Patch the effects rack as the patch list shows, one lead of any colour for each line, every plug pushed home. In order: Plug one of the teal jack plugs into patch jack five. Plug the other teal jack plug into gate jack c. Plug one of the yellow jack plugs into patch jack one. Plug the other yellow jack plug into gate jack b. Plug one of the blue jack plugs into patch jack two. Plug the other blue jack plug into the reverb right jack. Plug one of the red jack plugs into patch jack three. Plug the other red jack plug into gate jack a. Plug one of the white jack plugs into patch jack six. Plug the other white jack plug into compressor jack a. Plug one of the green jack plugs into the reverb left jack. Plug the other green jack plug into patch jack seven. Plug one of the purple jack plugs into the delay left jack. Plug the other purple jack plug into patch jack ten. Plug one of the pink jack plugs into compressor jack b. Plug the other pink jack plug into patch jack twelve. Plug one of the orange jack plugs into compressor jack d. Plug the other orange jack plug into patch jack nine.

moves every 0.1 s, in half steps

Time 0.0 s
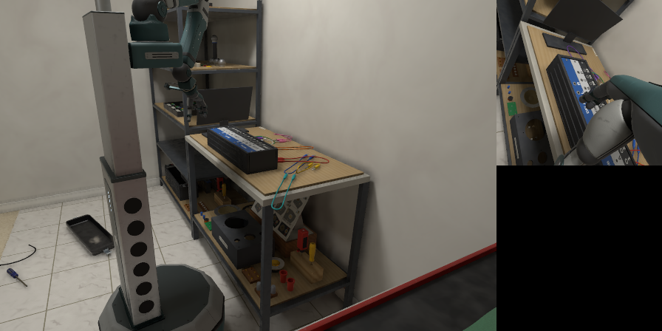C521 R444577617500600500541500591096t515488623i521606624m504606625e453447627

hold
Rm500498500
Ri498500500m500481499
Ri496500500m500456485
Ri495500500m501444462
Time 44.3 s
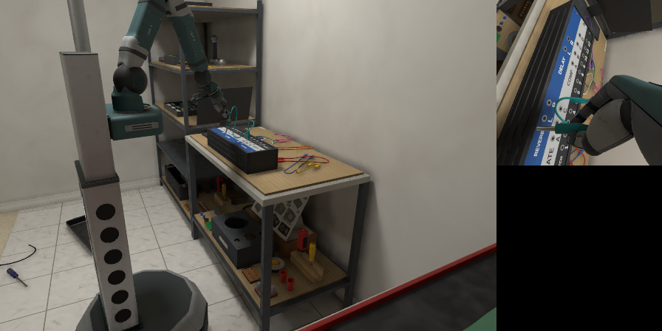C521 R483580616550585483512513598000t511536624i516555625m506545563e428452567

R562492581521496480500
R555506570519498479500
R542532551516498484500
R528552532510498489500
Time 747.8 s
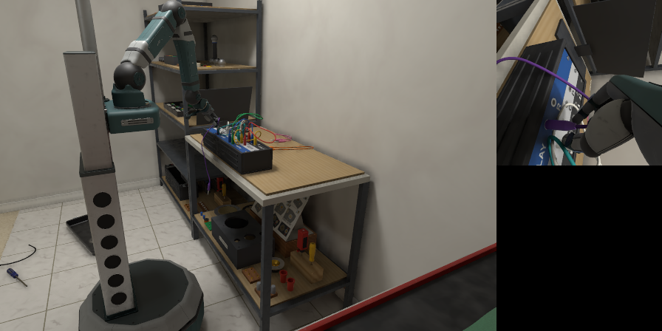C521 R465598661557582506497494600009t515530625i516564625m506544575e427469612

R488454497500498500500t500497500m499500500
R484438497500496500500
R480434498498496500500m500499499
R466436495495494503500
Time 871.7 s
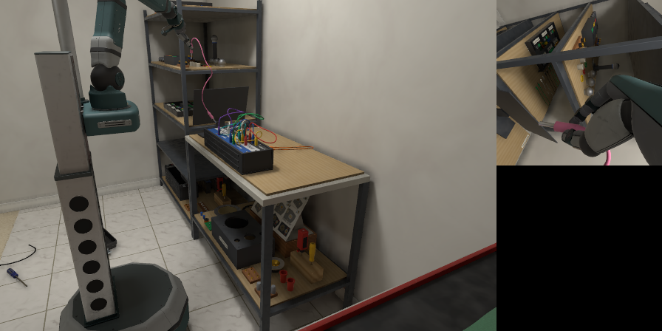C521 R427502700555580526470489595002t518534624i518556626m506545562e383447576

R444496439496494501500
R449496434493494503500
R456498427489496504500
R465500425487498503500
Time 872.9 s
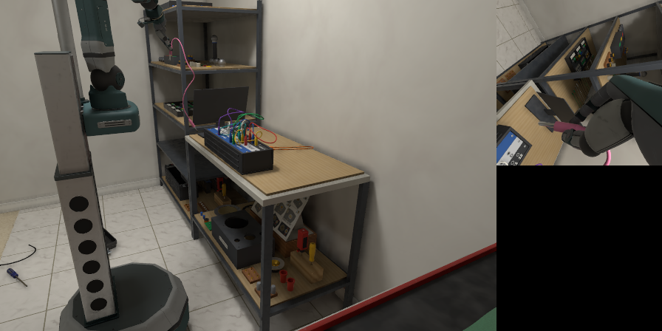C521 R410503662548587511467507594002t518534624i518556626m506545562e373444546

hold
hold
hold
hold
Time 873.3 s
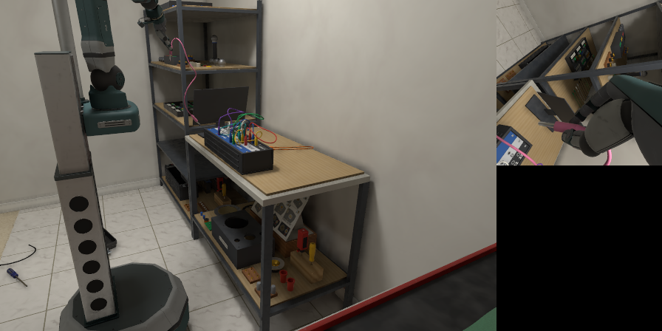C521 R410503662548587510467507594002t518534624i518556626m506545562e373444546

hold
hold
hold
hold
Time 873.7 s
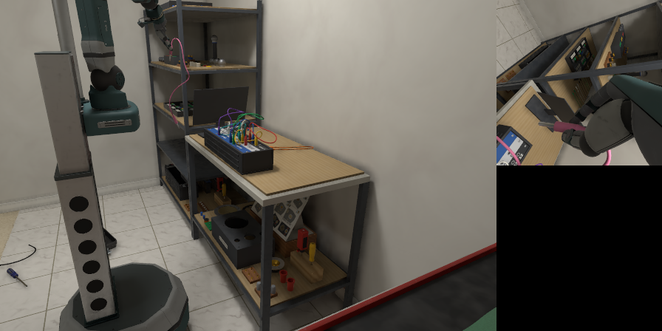C521 R410503662548587510467507594002t518534624i518556626m506545562e373444546

hold
hold
Rt501521492
hold
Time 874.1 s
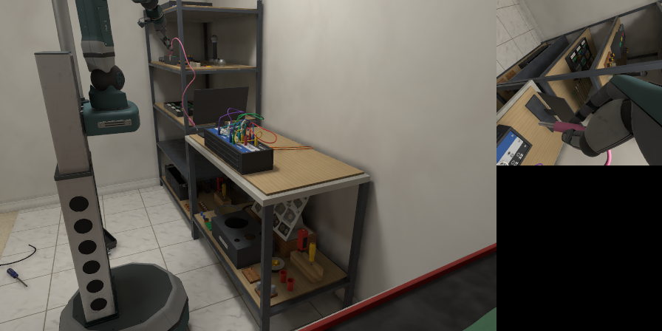C521 R410503662548587510467507594002t518534624i518556626m506545562e373444546

hold
hold
hold
hold
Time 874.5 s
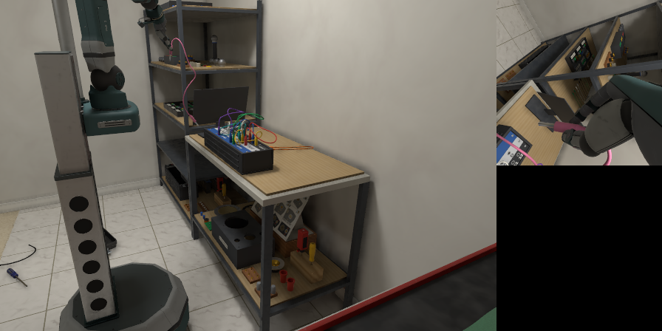C521 R410503662548587510467507594002t518534624i518556626m506545562e373444546

hold
hold
hold
hold
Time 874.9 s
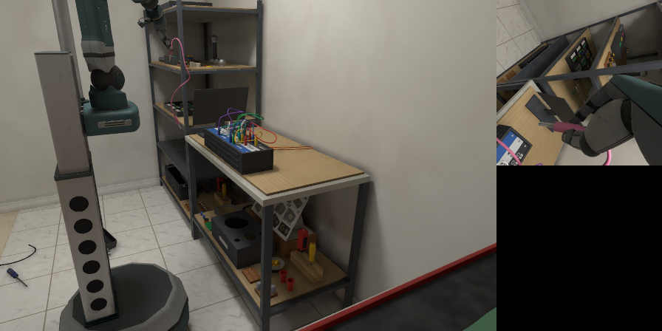C521 R410503662548587510467507594002t518534624i518556626m506545562e373444546

hold
hold
hold
hold
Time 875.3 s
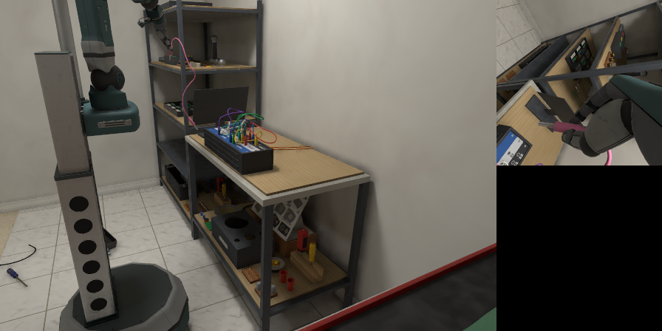C521 R410503662548587510467507594002t518534624i518556626m506545562e373444546

hold
hold
hold
hold
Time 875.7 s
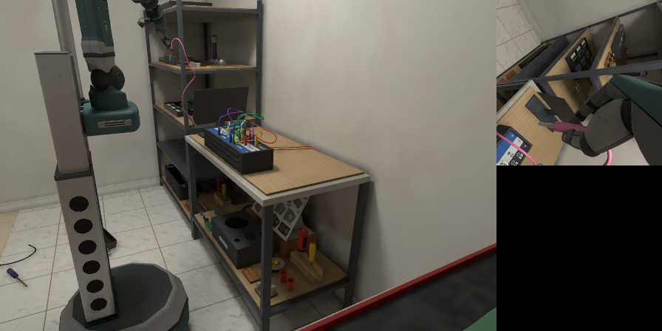C521 R410503662548587510467507594002t518534624i518556626m506545562e373444546

hold
hold
hold
hold
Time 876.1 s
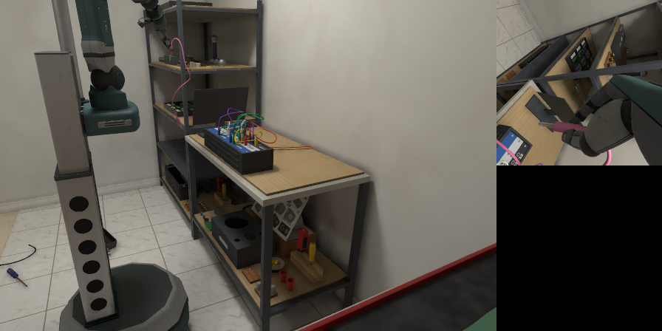C521 R410503662548587510467507594002t518534624i518556626m506545562e373444546

hold
hold
hold
hold
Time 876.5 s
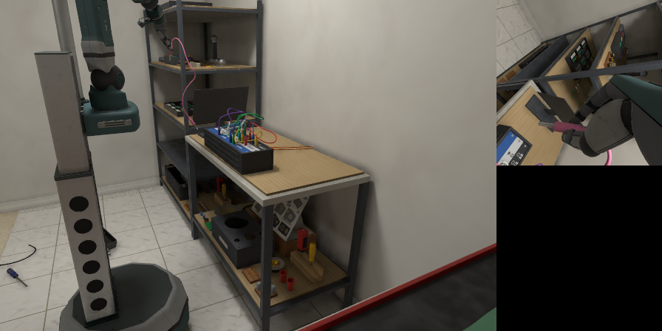C521 R410503662548587510467507594002t518534624i518556626m506545562e373444546

hold
hold
hold
hold
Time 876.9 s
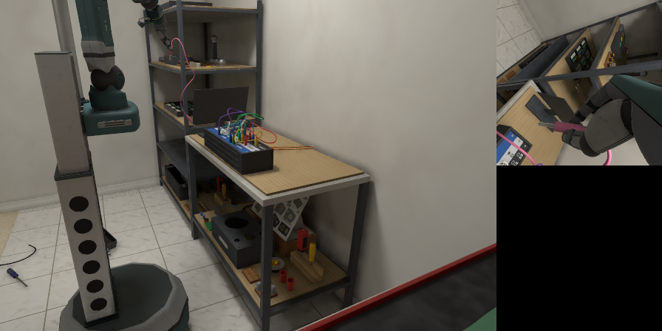C521 R410503662548587510467507594002t518534624i518556626m506545562e373444546

hold
hold
hold
hold
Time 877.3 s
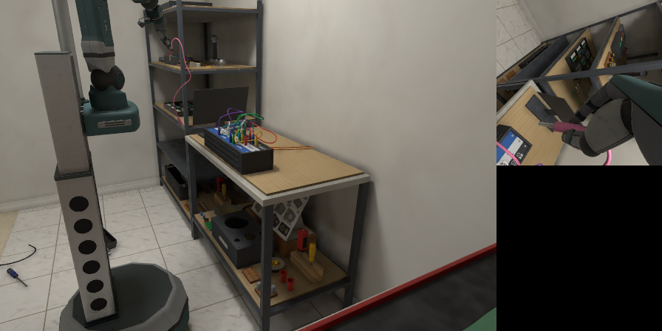C521 R410503662548587510467507594002t518534624i518556626m506545562e373444546

hold
hold
hold
hold
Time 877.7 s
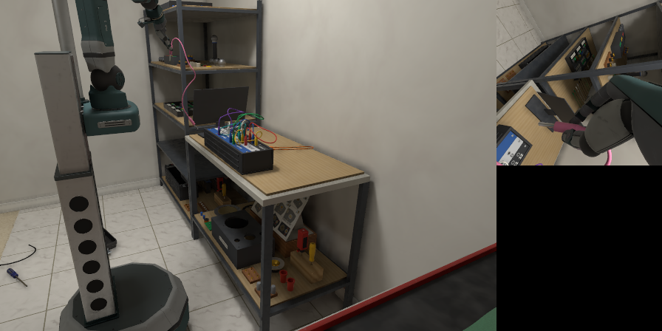C521 R410503662548587510467507594002t518534624i518556626m506545562e373444546

hold
hold
hold
hold
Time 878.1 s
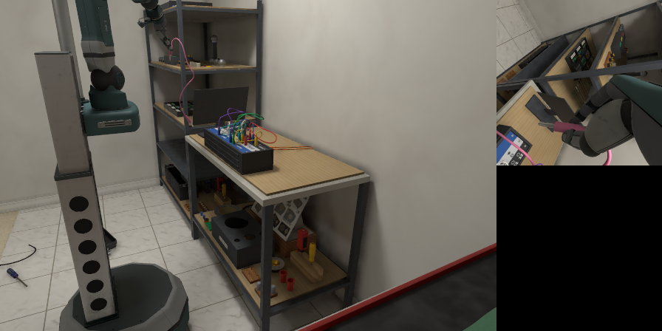C521 R410503662548587510467507594002t518534624i518556626m506545562e373444546

hold
hold
hold
Rt500521492
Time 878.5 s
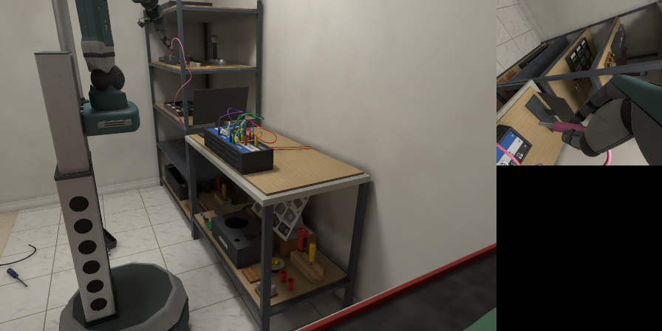C521 R410503662548587510467507594002t518534624i518556626m506545562e373444546

hold
hold
hold
hold
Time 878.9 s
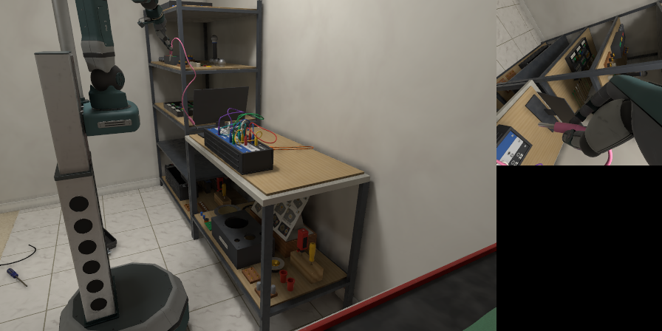C521 R410503662548587510467507594002t517534624i518556626m506545562e373444546

hold
hold
hold
hold
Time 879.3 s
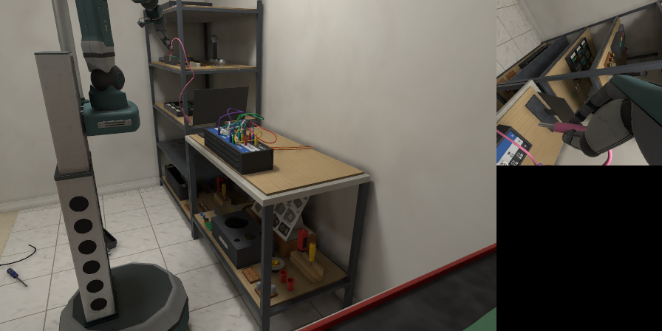C521 R410503662548587510467507594002t517534624i518556626m506545562e373444546

hold
hold
hold
hold
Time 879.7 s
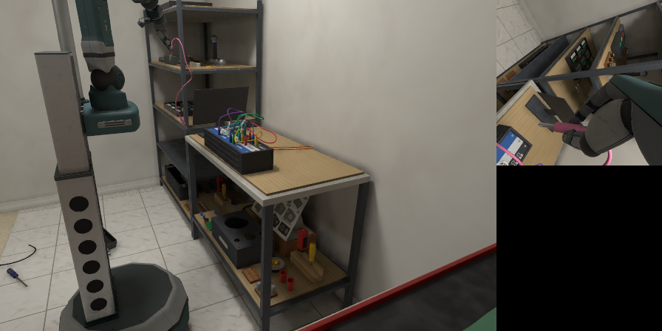C521 R410503662548587510467507594002t517534624i518556626m506545562e373444546

hold
hold
hold
hold
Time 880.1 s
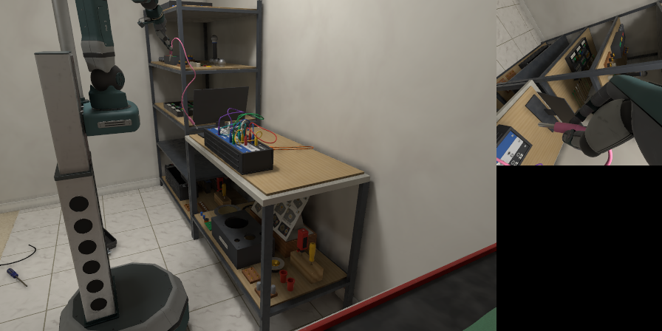C521 R410503662548587510467507594002t517534624i518556626m506545562e373444546

R503534497508496493500
R504570491515494489500
R505592487517494487500
R505594487515494487500
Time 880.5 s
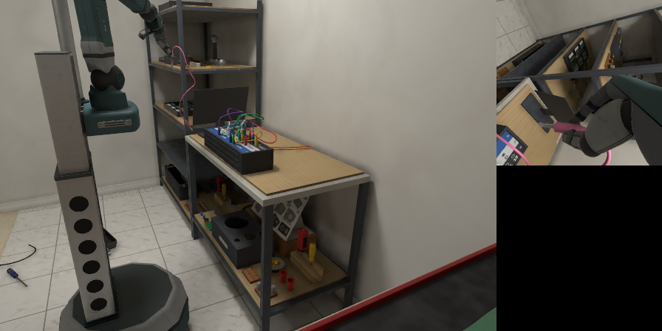C521 R411515661553583519464502593002t517534624i518556626m506545562e372444544

R508600490515496487500
R512604492513498488500
R517606496508500491500
R524606501503504497500
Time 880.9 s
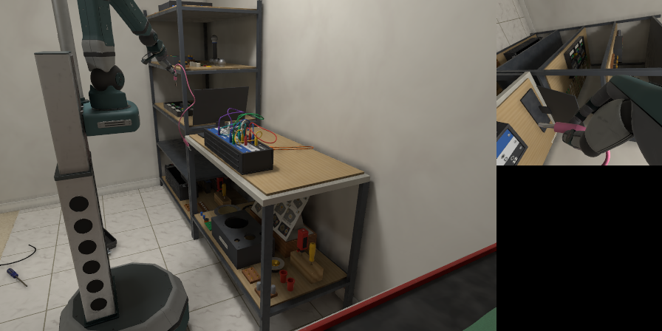C521 R414535660559576526462497593002t517534624i518556626m506545562e375443552

R533604507500506498500
R545598512500508500500
R562586517500512500500
R576572527500514500500
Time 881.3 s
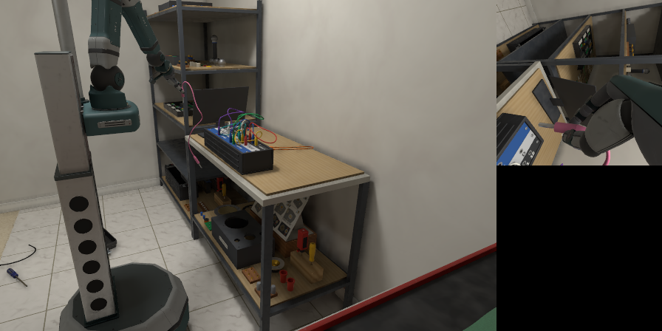C521 R421554662560576523467497594002t517534624i518556626m506545562e382446572

R587558533500516500500
R592550536500516498500
R597544535500516498500
R598544531500516498500
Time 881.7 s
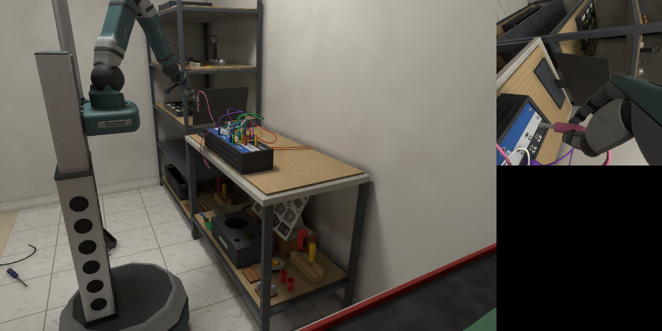C521 R441567669563576516479497598002t517534624i518556626m506545562e393453589

R597542525500516500500
R596542519500514500500
R596534500500516498500
R591530485502516498500
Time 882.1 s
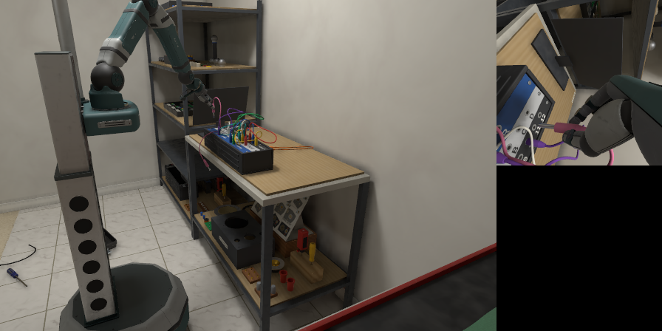C521 R460576673564576509489497599002t517534624i518556626m506545562e405462598

R572538479502514498500
R552552485500510500500
R532562495
R518560500t503521492i503477489
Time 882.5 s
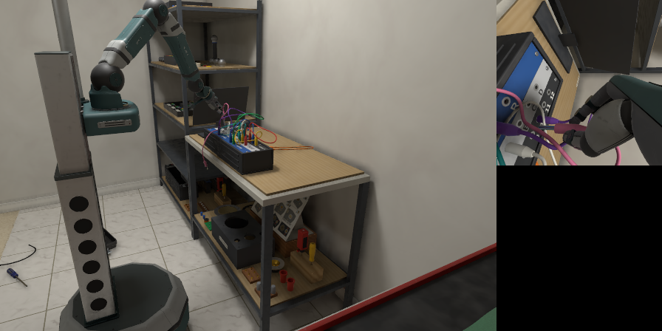C521 R471586670564576504497497600002t516534624i518556626m506545562e413469602

R506538499t502522492i503476489
hold
hold
hold
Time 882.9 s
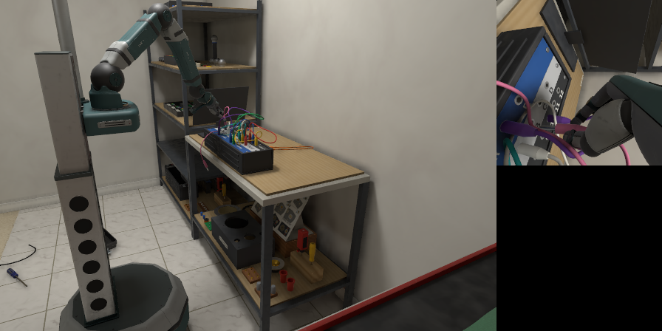C521 R472591670565576504497497600002t516534624i516557625m506545562e415473604

hold
hold
R500500500
hold
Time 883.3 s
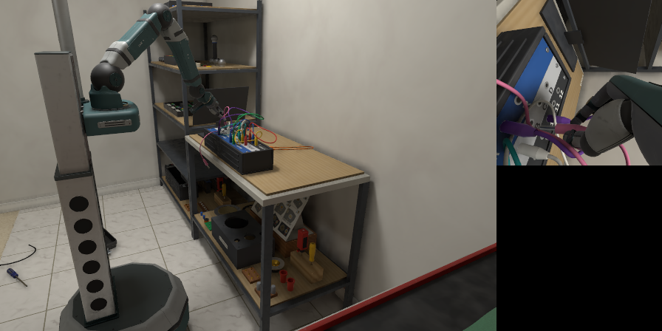C521 R472591670565576504497497600002t516534624i516557625m506545562e415473604

hold
hold
hold
hold
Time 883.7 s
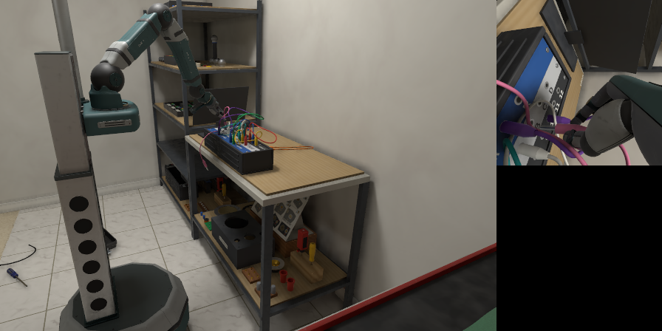C521 R472591670565576504497497600002t516534624i516557625m506545562e415473604

hold
hold
hold
hold
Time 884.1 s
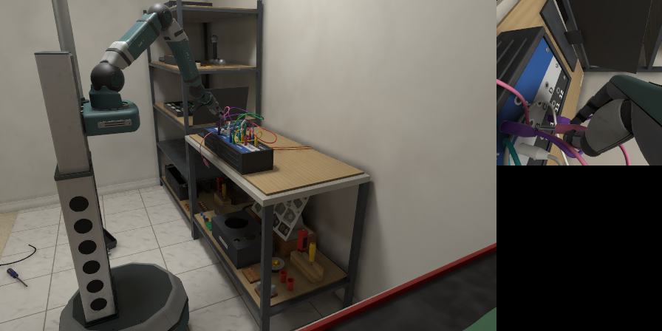C521 R472591670565576504497497600002t516534624i516557625m506545562e415473604

hold
hold
hold
hold
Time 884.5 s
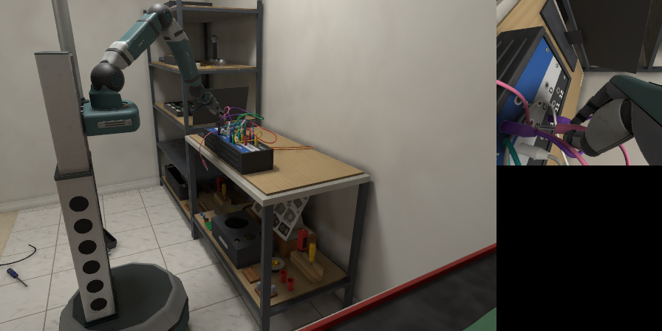C521 R472591670565576504497497600002t516534624i516557625m506545562e415473604

hold
hold
hold
hold
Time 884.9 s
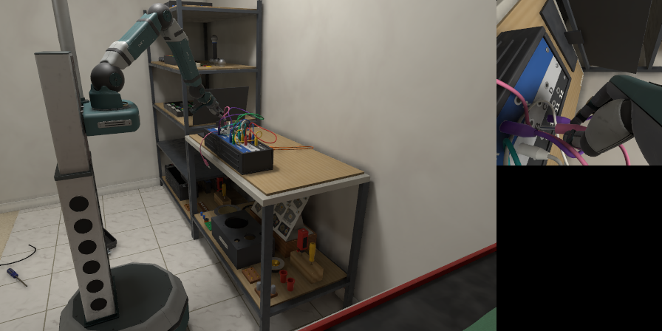C521 R472591670565576504497497600002t516534624i516557625m506545562e415473604

hold
hold
hold
hold
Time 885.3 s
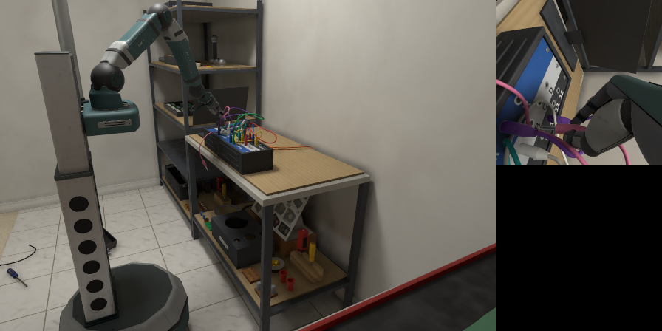C521 R472591670565576504497497600002t516534624i516557625m506545562e415473604

hold
hold
hold
hold
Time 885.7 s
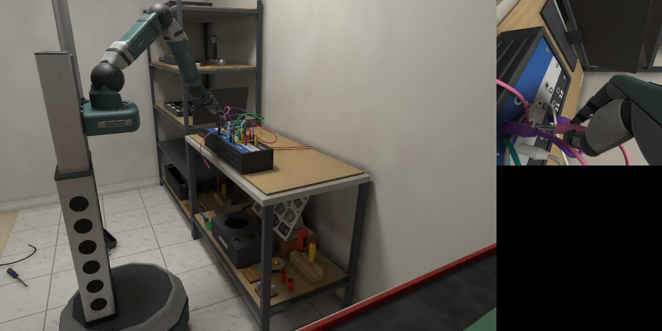C521 R472591670565576504497497600002t516534624i516557625m506545562e415473604

hold
hold
hold
hold
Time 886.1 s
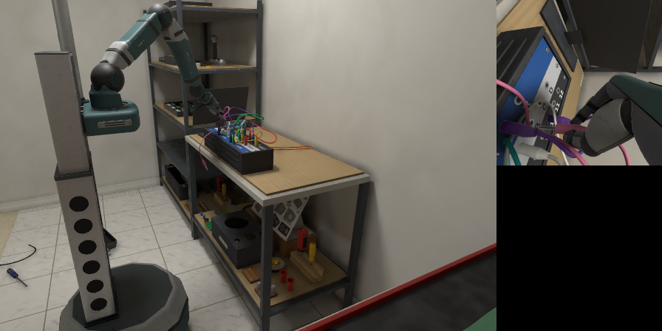C521 R472591670565576504497497600002t516534624i516557625m506545562e415473604

hold
hold
hold
hold
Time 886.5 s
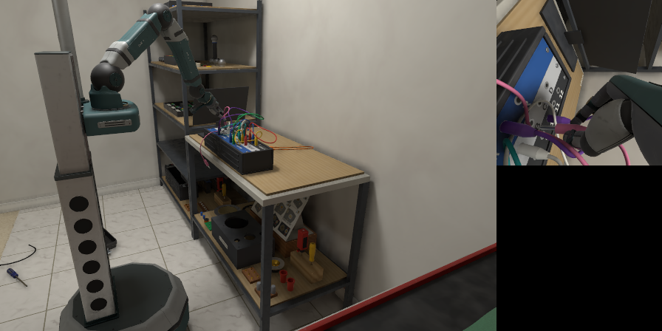C521 R472591670565576504497497600002t516534624i516557625m506545562e415473604

hold
hold
hold
hold
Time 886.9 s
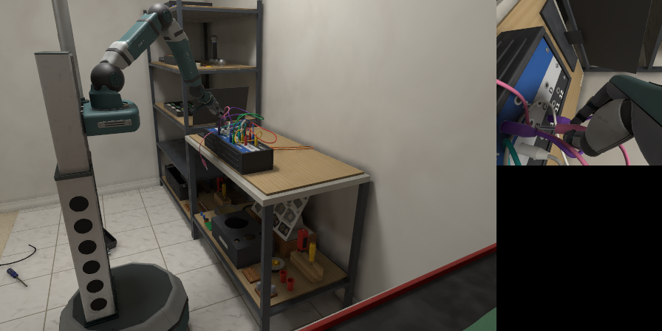C521 R472591670565576504497497600002t516534624i516557625m506545562e415473604

hold
hold
hold
hold
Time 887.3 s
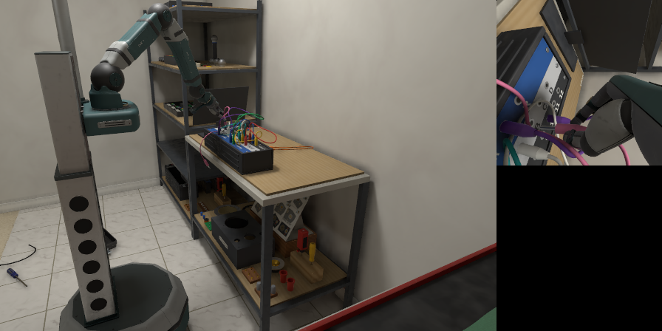C521 R472591670565576504497497600002t516534624i516557625m506545562e415473604

hold
hold
hold
hold
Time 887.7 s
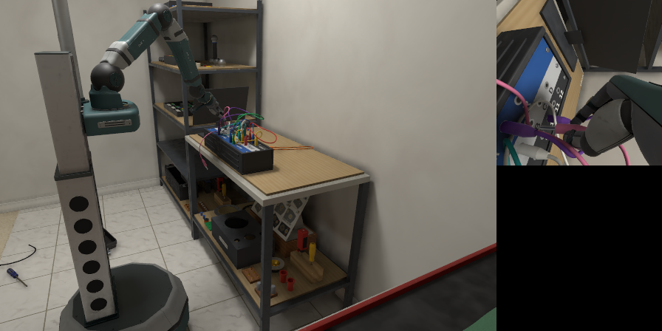C521 R472591670565576504497497600002t516534624i516557625m506545562e415473604

hold
hold
hold
hold
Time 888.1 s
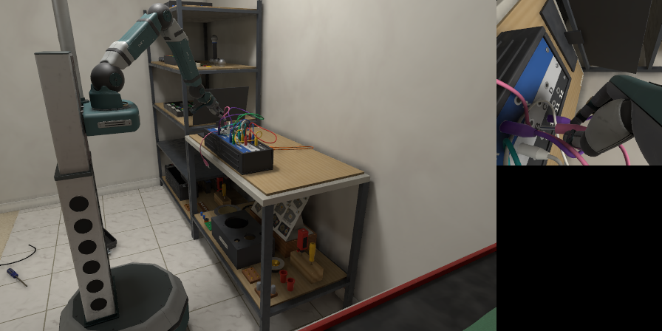C521 R472591670565576504497497600002t516534624i516557625m506545562e415473604

hold
hold
hold
R504506501503506507500
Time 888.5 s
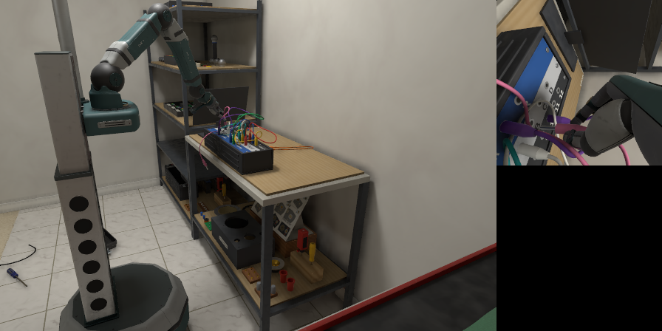C521 R472591670565576504497497600002t516534624i516557625m506545562e415473604

R506512501506510511500
R508516502507512514500
R506516501505512513500
R504518501504508509500
